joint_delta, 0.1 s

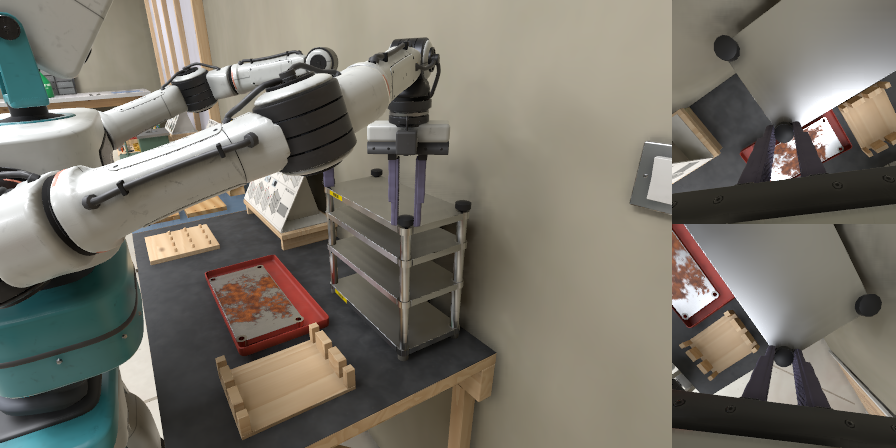R joints 106 15 -95 53 104 -99 -12, 587 -134 314, 0 0 -100, 77 -64 -1, 27. L joints 108 21 -98 60 105 -98 15, 578 166 314, 0 1 -100, -39 -92 -1, 27. Torso joints 384. Base. Camera 192 -678 582, 39 84 -38, 89 -44 -5

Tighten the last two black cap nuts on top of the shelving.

R500501500501500500558473 L497501507501494497439473 B500500500
